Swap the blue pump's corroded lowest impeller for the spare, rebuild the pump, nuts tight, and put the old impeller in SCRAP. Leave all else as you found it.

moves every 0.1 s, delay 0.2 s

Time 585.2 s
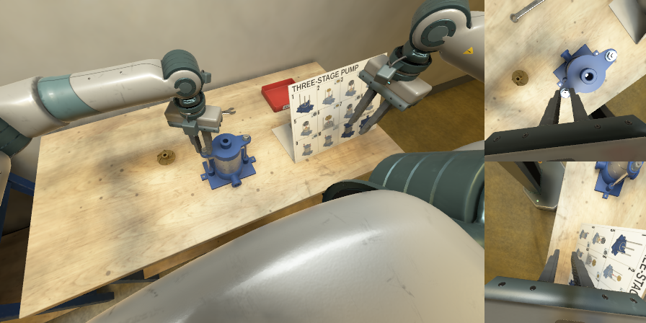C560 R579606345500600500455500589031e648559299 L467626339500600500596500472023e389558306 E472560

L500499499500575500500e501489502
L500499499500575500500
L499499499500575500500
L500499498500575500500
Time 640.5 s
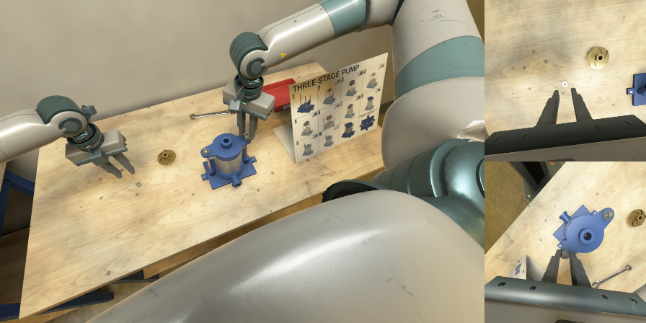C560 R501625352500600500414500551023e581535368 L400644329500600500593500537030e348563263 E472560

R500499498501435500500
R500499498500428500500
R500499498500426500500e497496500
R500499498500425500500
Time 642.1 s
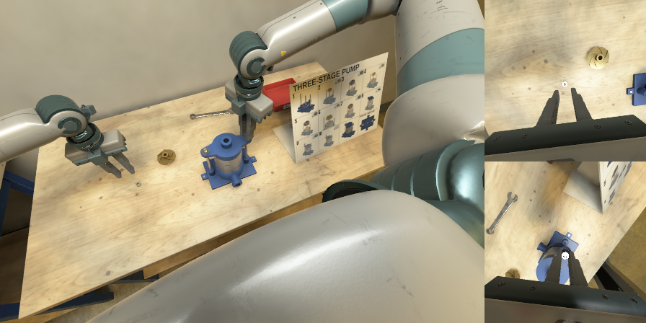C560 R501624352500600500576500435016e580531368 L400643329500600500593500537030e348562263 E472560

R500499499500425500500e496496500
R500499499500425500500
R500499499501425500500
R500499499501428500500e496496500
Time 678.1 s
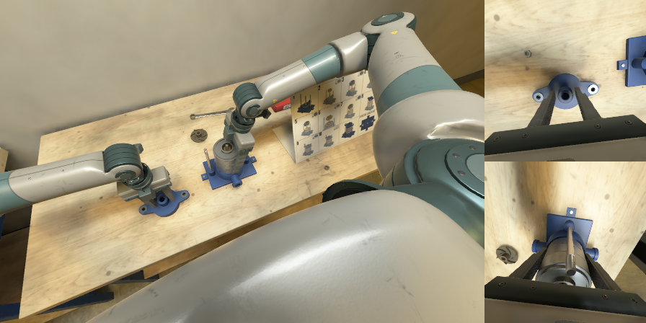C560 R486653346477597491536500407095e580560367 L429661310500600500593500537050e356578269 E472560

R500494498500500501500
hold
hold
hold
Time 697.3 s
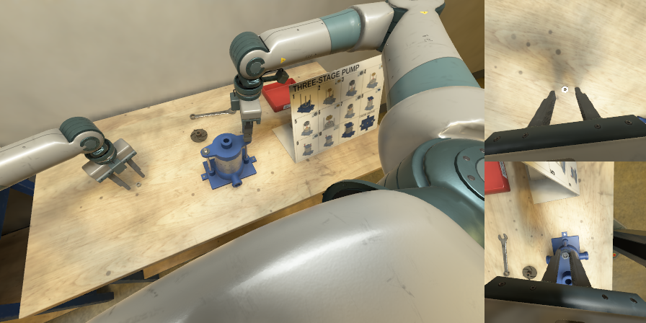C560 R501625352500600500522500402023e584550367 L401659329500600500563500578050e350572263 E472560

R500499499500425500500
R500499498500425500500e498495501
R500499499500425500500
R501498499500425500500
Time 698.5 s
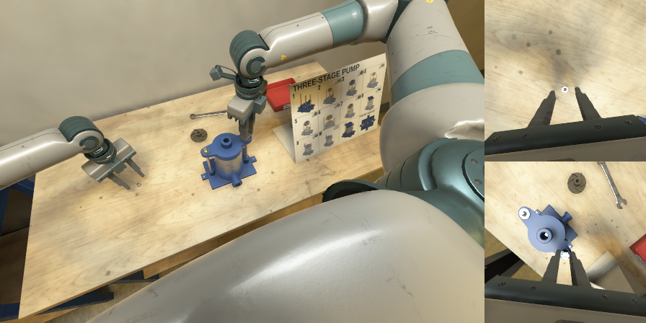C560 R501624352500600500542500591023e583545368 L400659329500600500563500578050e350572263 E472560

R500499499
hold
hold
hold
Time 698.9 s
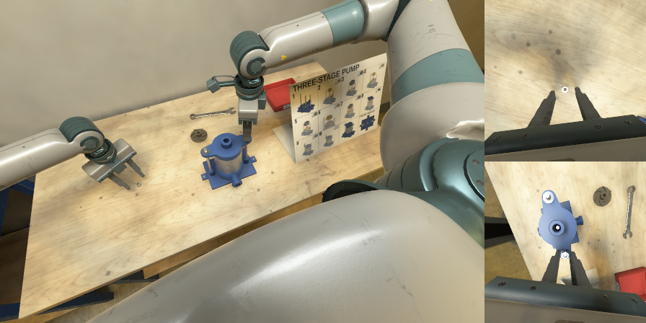C560 R501624352500600500504500600023e583544368 L401659329500600500563500578050e350572263 E472560

R500499499500523500477
R501499499500546500500
R501499499500565500500
R501499499500572500500e498505500
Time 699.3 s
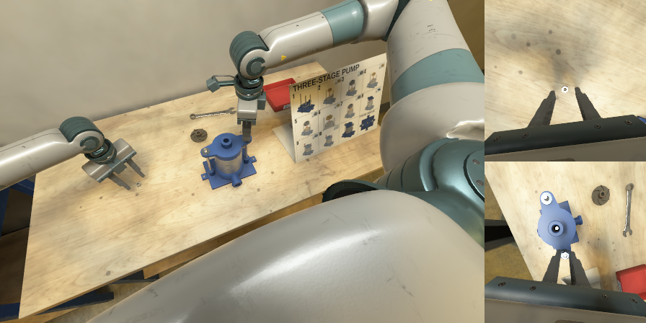C560 R501624352500600500514500599017e583544368 L401659329500600500563500578050e350572263 E472560

R501499498500574500500
R500499498500575500500e500502501
R500499498500575500500
R500499498499575500500
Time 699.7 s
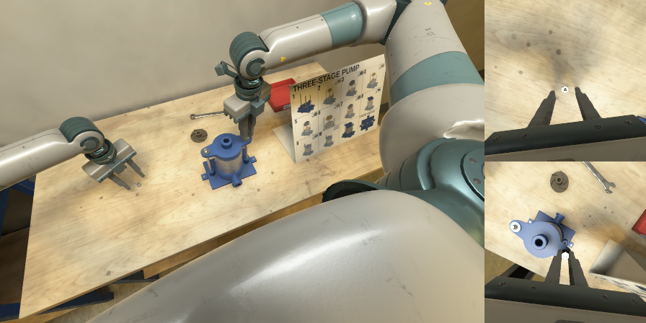C560 R501625352500600501580500560016e583546368 L401659329500600500563500578050e350572262 E472560

R500499498500575501500e501504500
R500499498500575501500
R500499498500575501500
R500499498500575500500
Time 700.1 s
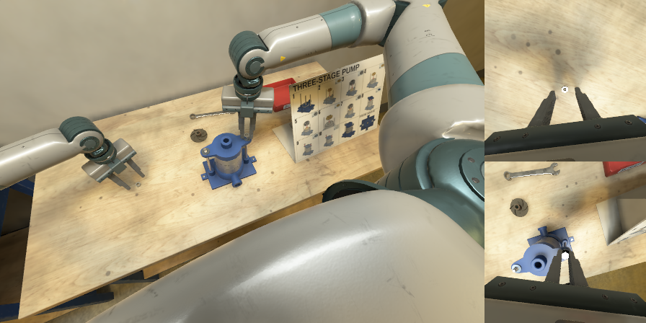C560 R501624352500600500598500482016e583546368 L401659329500600500563500578050e350571262 E472560

R500499498500575500500e500505500
R500499498500575500500
R500499498500575501500
R499499498500575501500e500505499
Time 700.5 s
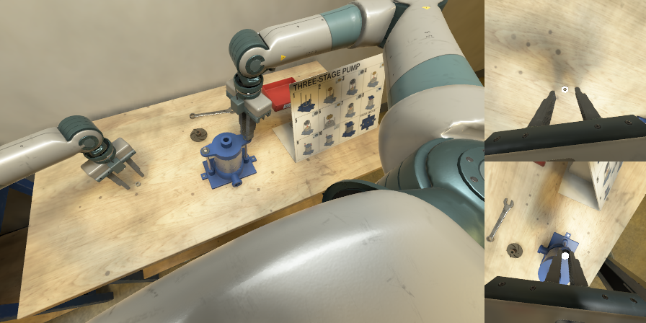C560 R501624352501600500553500415016e583548367 L400658328500600500563500578050e350572262 E472560

R499499499500575500500
R499499499500575500500
R499499499501575500500e499503501
R499499499501575500500
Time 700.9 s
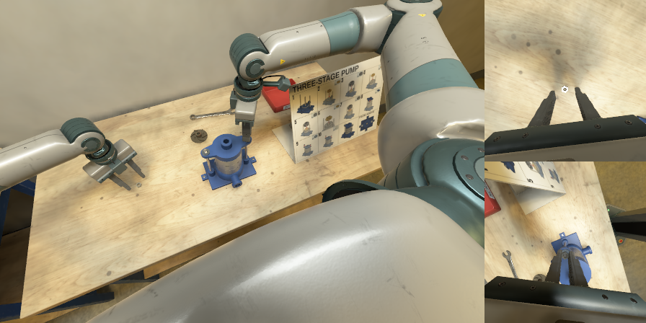C560 R501626352500600500473500404016e584551367 L400660329500600500563500578050e350573262 E472560

R500499499501575500500
R500499499501575500500
R500499499501576500500e499505500
R500499499500576500500
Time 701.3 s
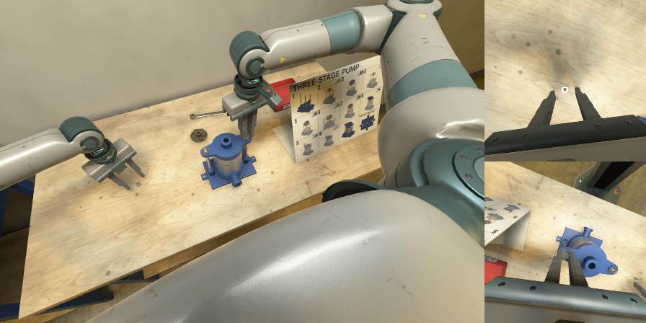C560 R501624352500600500411500455016e584551367 L400659329500600500563500578050e350572263 E472560

R500499499500574500500
R500499499500556500500
R500499499500534500500
hold
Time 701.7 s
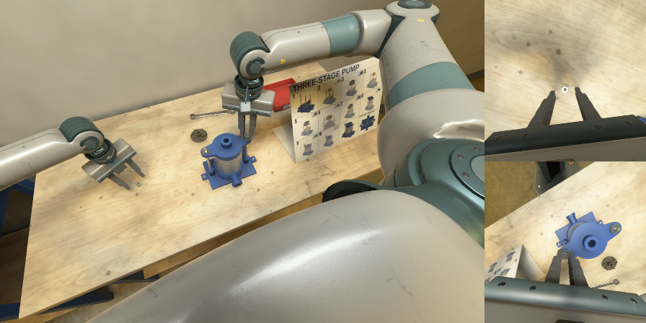C560 R501625352500600500406500535016e584553367 L400659329500600500563500578050e350572263 E472560

hold
hold
hold
R500499499500477500510e498495501
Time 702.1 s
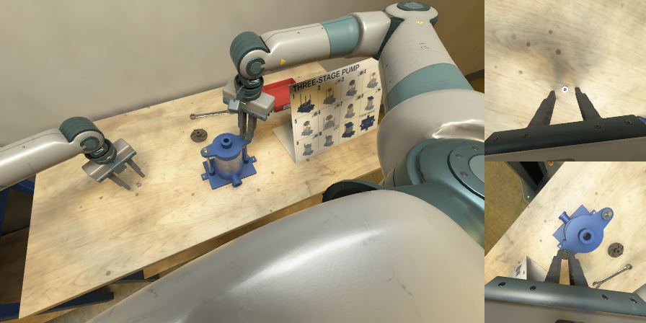C560 R501625352500600500415500553016e584554367 L401659329500600500563500578050e350572263 E472560

R500499499500454500507
R500499499500435500500
R500499499500428500500e497495501
R501499499501426500500
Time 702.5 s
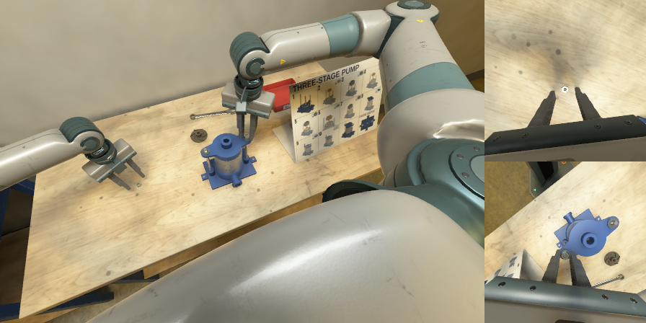C560 R501625352500600500404500527023e584554367 L401659329500600500563500578050e350572263 E472560

R501499499501425500500
R501499499500425500500e497495501
R500499499500425500500
R500499499500425500500
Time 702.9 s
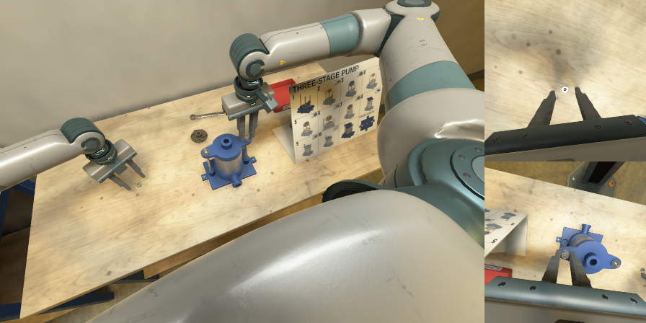C560 R501625352500600500414500449023e584553367 L401660329500600500563500578050e350572263 E472560

R500499499500425500500e499495501
R500499498500425500500
R500499498500425500500
R500499498500425500500e497494501
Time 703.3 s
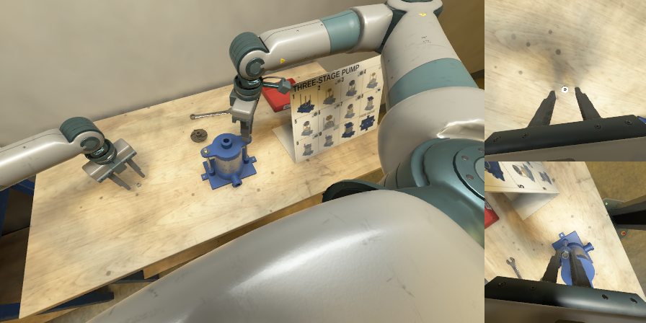C560 R501625352500600500480500402023e584551367 L401659329500600500563500578050e350572263 E472560

R500499499500425500500
R500499499500425500500
R500499499500425500500e499494501
R501499499500425500500
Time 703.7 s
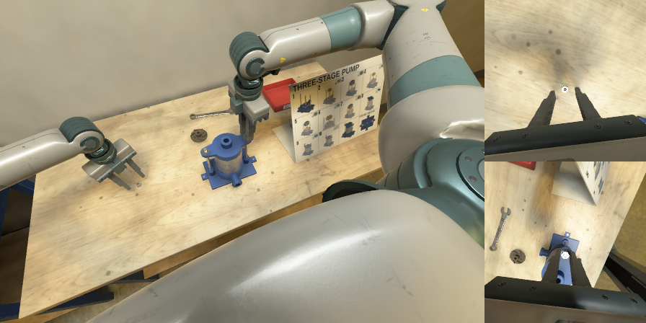C560 R501625352500600500559500419023e583549368 L401659329500600500563500578050e350572263 E472560

R501499499500425500500
R501499499500425499500e498496501
R500499499500425500500
R500499499500425500500
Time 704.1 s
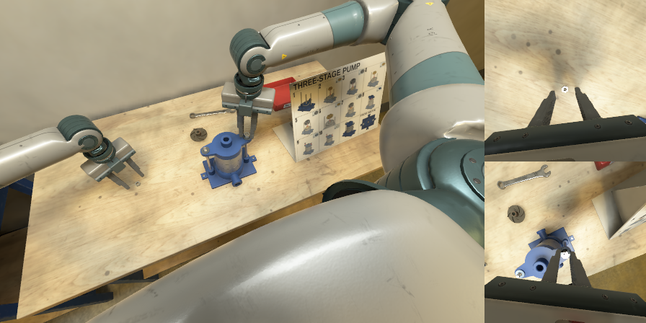C560 R501623352500600500599500489023e584546368 L401658329500600500563500578050e350571263 E472560

R500500499500425500500e496494501
R500499499500425500500
R500499499500425500500
R500499499500426500500
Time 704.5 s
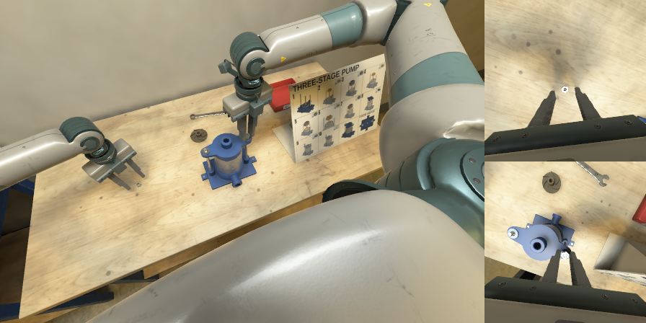C560 R501625352500600500575500566023e583546368 L400659329500600500563500578050e350572263 E472560

R500499499501443500500
R500499499501466500500
hold
R501499499500495500500
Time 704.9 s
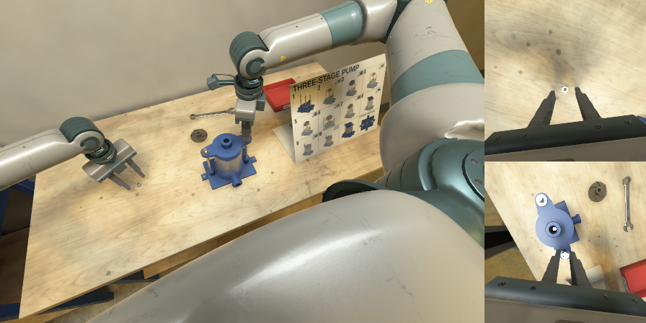C560 R501625352500600500511500599023e583545368 L401659329500600500563500578050e350572263 E472560

hold
hold
hold
R500499498500523500477e497498501
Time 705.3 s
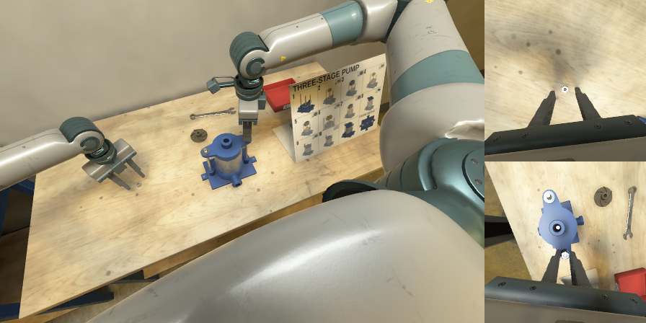C560 R501625352500600500503500600023e583545368 L401659329500600500563500578050e350572263 E472560

R500499498500547500500
R499499498500565500500
R499499499500572500500
R500500499500574500500e497505500
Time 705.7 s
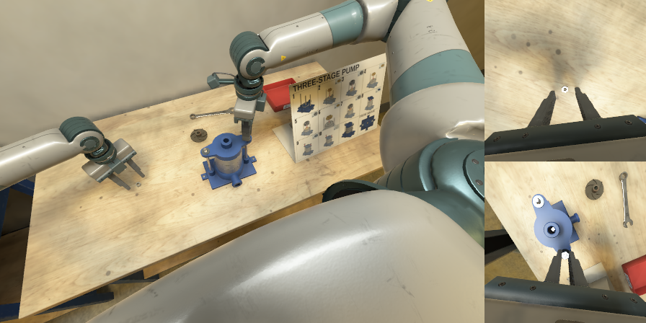C560 R501624352500600500531500595017e583544368 L401659329500600500563500578050e350572263 E472560

R500500499500575500500
R500500499500575500500
R500500499500575500500e499504500
R500500499500575500500
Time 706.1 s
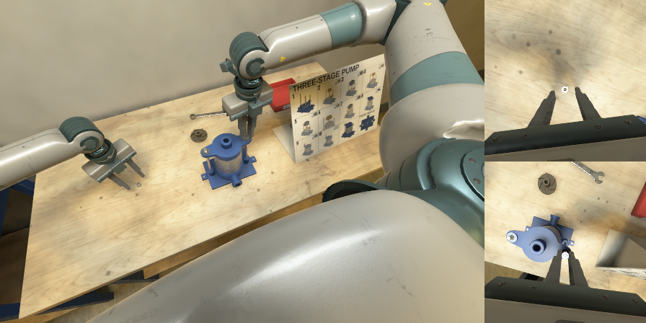C560 R501625352500600500590500543016e583546368 L400659329500600500563500578050e350572263 E472560

R500500499500575500500
R500500499501575500500
R500500499500575500500e499504500
R500500499500575500500
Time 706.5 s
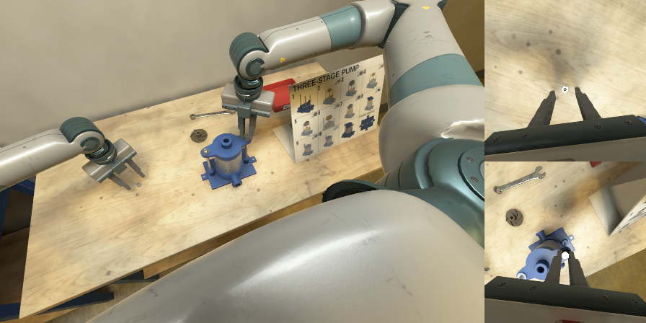C560 R501625352500600500593500462016e583548368 L400659329500600500563500578050e350572263 E472560

R500500499500575500500
R500500499500575500500
R500500499500575500500e500505500
R500500499500575500500
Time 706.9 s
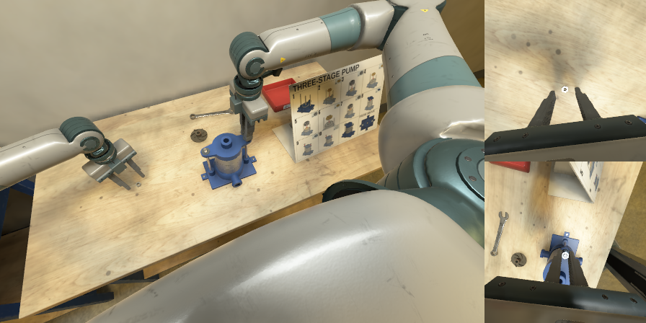C560 R501625352500600500535500406016e584549368 L401659329500600500563500578050e350572263 E472560

R500500498501576500500
R500500498501576500500
R500500498500575500500e499504500
R500500498500575500500
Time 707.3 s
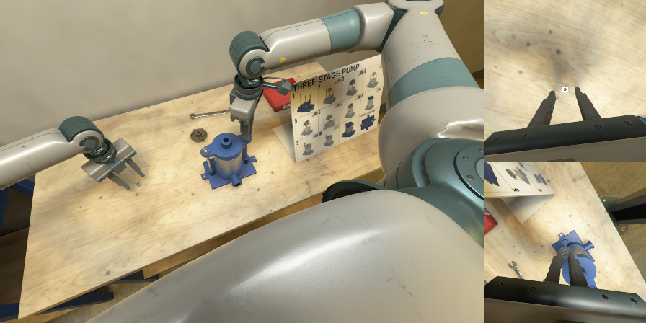C560 R501624352500600500454500411016e584550367 L400659329500600500563500578050e350572263 E472560

R500500498500575500500
R500500498500575500500
R500500498500575500500e499505500
R500500498500574500500
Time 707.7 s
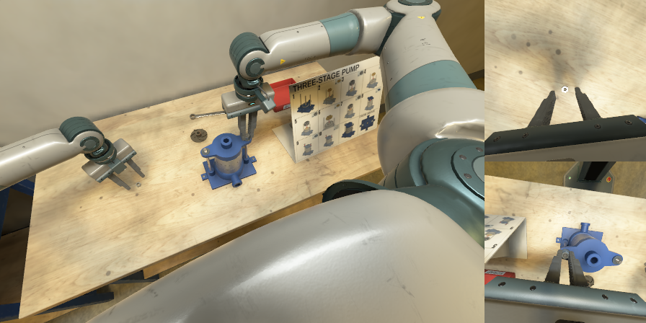C560 R501625352500600500403500475016e584552367 L400659329500600500563500578050e350572262 E472560

R500500498500556500500
R500500498500534500500
hold
hold
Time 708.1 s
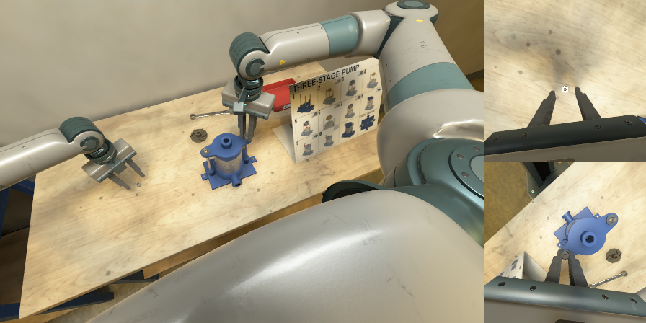C560 R501625352500600500411500546016e584554367 L400659329500600500563500578050e350572262 E472560

hold
hold
R500500498500476500510
R500500498500453500507
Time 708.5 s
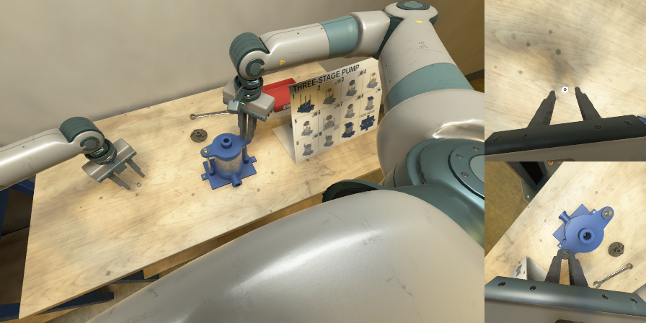C560 R501625352500600500415500553016e584554367 L401659329500600500563500578050e350572263 E472560

R500500499500435500500e499495501
R500499499500428500500
R500499499500426500500
R500499499500425500500
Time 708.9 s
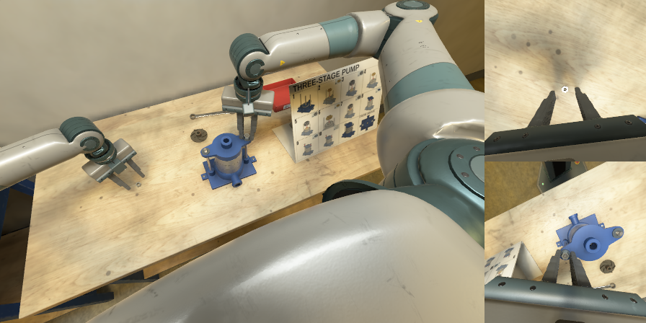C560 R501625352500600500400500508023e584554367 L401659329500600500563500578050e350572263 E472560

R500499499500425500500e499494501
R500499499500425500500
R500499499500425500500
R500499499500425500500
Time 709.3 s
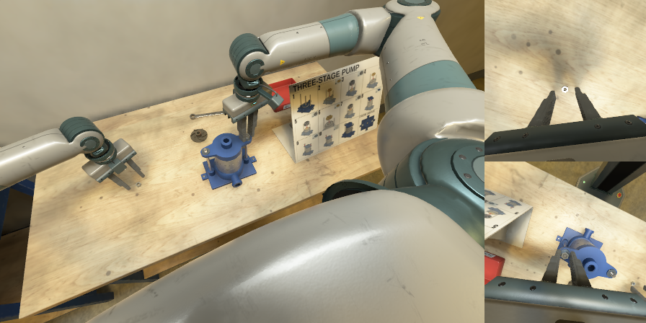C560 R501625352500600500427500432023e584552367 L401659329500600500563500578050e350572263 E472560

R500499499500425500500e499494501
R500499499500425500500
R500499499500425500500
R500499499500425500500e499493501
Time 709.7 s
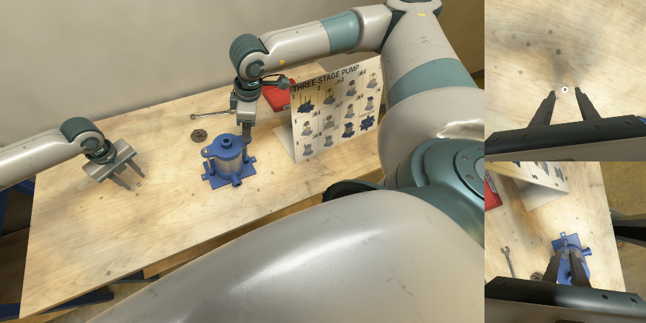C560 R501625352500600500501500400023e583551367 L401659329500600500563500578050e350572263 E472560

R500499499500425500500
R501499498500425500500
R501499498500425500500
R501499499500425499500e497496501
